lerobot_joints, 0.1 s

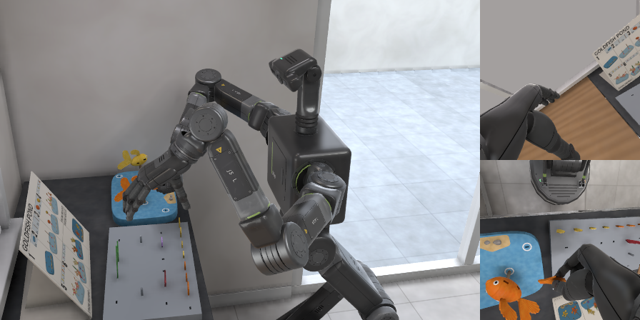R joints 112 55 -116 127 -106 70 119, 421 -251 163, 67 -43 -61, -34 54 -77, 0, tips 15 40 124, 16 53 126, 7 45 63, -10 42 56, -22 42 51. L joints 99 55 -38 89 72 -115 23, 455 380 482, 0 0 -100, -100 0 0, 96, tips 15 12 123, 21 -106 124, 4 -106 125, -13 -107 122, -28 -104 102. Torso joints 301. Base. Camera 500 1346 1089, -20 -87 -46, -98 20 3
{"right_j1.pos": 111.6, "right_j2.pos": 54.9, "right_j3.pos": -116.3, "right_j4.pos": 127.2, "right_j5.pos": -106.3, "right_j6.pos": 70.5, "right_j7.pos": 119.3, "right_grip.pos": 0, "right_thumb_x.pos": 14.6, "right_thumb_y.pos": 39.9, "right_thumb_z.pos": 124.2, "right_index_x.pos": 16.4, "right_index_y.pos": 53.0, "right_index_z.pos": 125.6, "right_middle_x.pos": 6.7, "right_middle_y.pos": 44.5, "right_middle_z.pos": 62.8, "right_ring_x.pos": -9.6, "right_ring_y.pos": 42.1, "right_ring_z.pos": 56.0, "right_little_x.pos": -22.0, "right_little_y.pos": 42.1, "right_little_z.pos": 50.7, "left_j1.pos": 99.4, "left_j2.pos": 55.0, "left_j3.pos": -38.5, "left_j4.pos": 89.5, "left_j5.pos": 71.7, "left_j6.pos": -115.2, "left_j7.pos": 22.9, "left_grip.pos": 100, "left_thumb_x.pos": 15.1, "left_thumb_y.pos": 12.0, "left_thumb_z.pos": 123.1, "left_index_x.pos": 21.1, "left_index_y.pos": -105.7, "left_index_z.pos": 124.2, "left_middle_x.pos": 4.0, "left_middle_y.pos": -106.2, "left_middle_z.pos": 125.3, "left_ring_x.pos": -12.5, "left_ring_y.pos": -106.9, "left_ring_z.pos": 121.5, "left_little_x.pos": -28.1, "left_little_y.pos": -104.4, "left_little_z.pos": 102.2, "t1.pos": 301.1, "forward.pos": 0.0, "left.pos": 0.0, "turn_left.pos": 0.0}

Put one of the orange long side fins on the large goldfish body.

{"right_j1.pos": 108.5, "right_j2.pos": 58.9, "right_j3.pos": -119.4, "right_j4.pos": 126.8, "right_j5.pos": -116.4, "right_j6.pos": 70.9, "right_j7.pos": 121.8, "right_grip.pos": 0, "right_thumb_x.pos": 16.7, "right_thumb_y.pos": 51.4, "right_thumb_z.pos": 119.8, "right_index_x.pos": 18.0, "right_index_y.pos": 40.8, "right_index_z.pos": 121.5, "right_middle_x.pos": 6.6, "right_middle_y.pos": 44.6, "right_middle_z.pos": 62.7, "right_ring_x.pos": -9.7, "right_ring_y.pos": 42.3, "right_ring_z.pos": 55.9, "right_little_x.pos": -21.4, "right_little_y.pos": 41.3, "right_little_z.pos": 51.3, "left_j1.pos": 99.4, "left_j2.pos": 55.0, "left_j3.pos": -38.5, "left_j4.pos": 89.5, "left_j5.pos": 71.7, "left_j6.pos": -115.2, "left_j7.pos": 22.9, "left_grip.pos": 100, "left_thumb_x.pos": 15.1, "left_thumb_y.pos": 12.0, "left_thumb_z.pos": 123.1, "left_index_x.pos": 21.1, "left_index_y.pos": -105.6, "left_index_z.pos": 124.2, "left_middle_x.pos": 4.0, "left_middle_y.pos": -106.2, "left_middle_z.pos": 125.3, "left_ring_x.pos": -12.5, "left_ring_y.pos": -106.9, "left_ring_z.pos": 121.5, "left_little_x.pos": -28.1, "left_little_y.pos": -104.4, "left_little_z.pos": 102.2, "t1.pos": 301.1, "forward.pos": -0.1, "left.pos": 0.0, "turn_left.pos": 0.0}
